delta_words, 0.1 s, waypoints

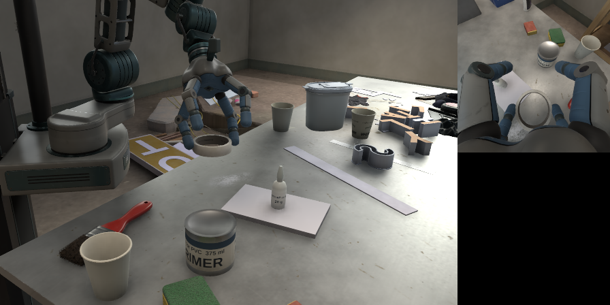R -18 277 773, 20 73 -65, -83 48 29, 114, tips 0 -65 158, 66 0 157, 0 68 157, -67 0 157. Camera 450, 1 39 92, 100 -2 0

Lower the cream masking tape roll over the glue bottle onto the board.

R right 76 up 9 near 22 tipaway 1 ccw 3 close 14t500500500i499500501m500494500r506500500
